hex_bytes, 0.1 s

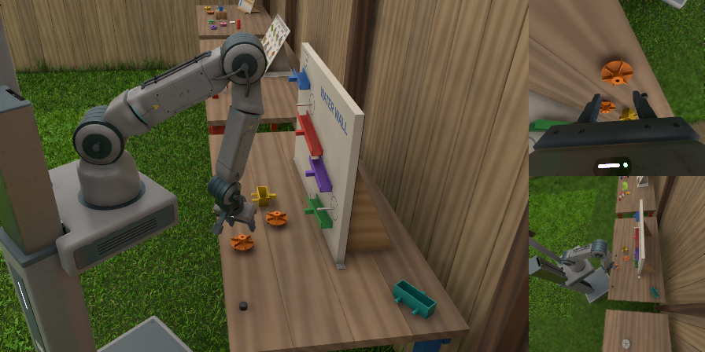R -50 871 1155, 18 87 45, -93 0 37, 58. Base. Camera 967, 1 52 86, 100 -2 0

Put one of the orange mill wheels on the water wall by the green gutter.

82480B88180080080079B800800800
